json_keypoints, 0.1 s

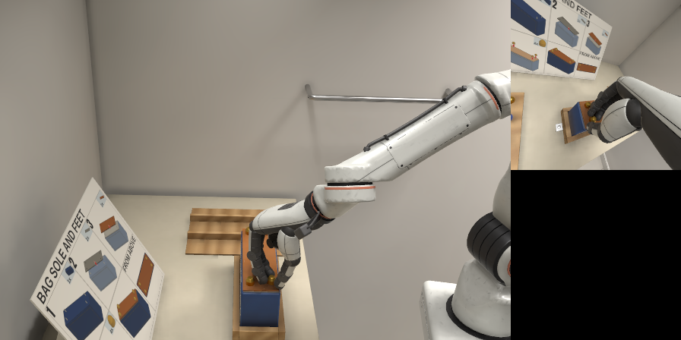R 521 93 140, 1 0 -100, 86 -51 1, 12, tips 22 48 177, 34 81 178, 9 82 179, -14 57 94, -30 56 84. Base. Camera 431 1059 862, 12 -89 -45, -99 -16 4
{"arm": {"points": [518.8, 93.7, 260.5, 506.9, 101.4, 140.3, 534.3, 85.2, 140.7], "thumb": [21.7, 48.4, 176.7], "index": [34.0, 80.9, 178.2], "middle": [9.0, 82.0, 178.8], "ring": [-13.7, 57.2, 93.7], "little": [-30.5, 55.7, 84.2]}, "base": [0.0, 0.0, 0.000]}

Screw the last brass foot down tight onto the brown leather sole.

{"arm": {"points": [519.9, 93.7, 258.0, 510.3, 104.6, 137.9, 531.7, 82.8, 138.1], "thumb": [21.6, 50.8, 175.6], "index": [33.8, 78.5, 178.0], "middle": [8.9, 80.7, 177.2], "ring": [-13.7, 57.3, 93.9], "little": [-30.1, 56.1, 84.0]}, "base": [-0.2, 0.0, 0.000]}
